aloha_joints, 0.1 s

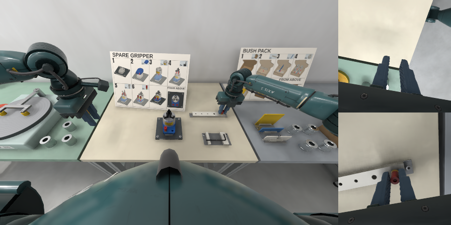R joints 75 47 -84 82 -100 83 -145, 526 -292 885, 1 0 -100, -1 -100 0, 16. L joints 116 67 -111 126 -80 88 -33, 359 270 1022, 0 1 -100, -100 0 0, 20. Torso joints 414. Base. Head 0 48. Camera 108 0 1340, 67 0 -74, 0 -100 0
[2.024, 1.166, -1.934, 2.192, -1.402, 1.528, -0.579, 0.18, 1.303, 0.824, -1.467, 1.423, -1.739, 1.448, -2.536, 0.15, 0.414, 0.000, 0.000, 0.000, 0.002, 0.838]

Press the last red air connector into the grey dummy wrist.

[2.024, 1.166, -1.934, 2.192, -1.402, 1.528, -0.579, 0.18, 1.304, 0.824, -1.467, 1.423, -1.739, 1.448, -2.536, 0.00, 0.414, 0.000, 0.000, 0.000, 0.003, 0.838]
